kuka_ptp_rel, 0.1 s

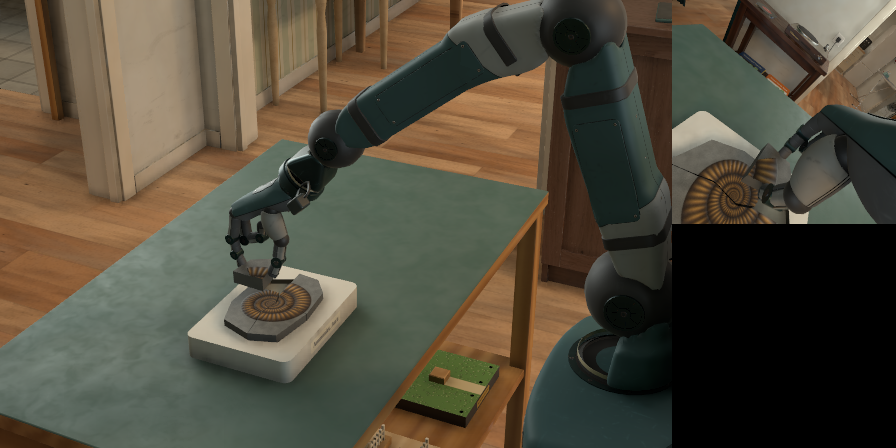R joints 0 9 119 14 6, 573 19 91, 3 6 -100, 100 -8 2, 23, tips 16 20 124, 15 72 126, 6 45 62. Torso joints 472. Base. Camera -98 1212 882, 37 -80 -47, -91 -41 -2

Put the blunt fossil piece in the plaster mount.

PTP_REL {A1 0.97, A2 0.22, A3 0.59, A4 -0.75, A5 -0.14}
GRIP(8.0)
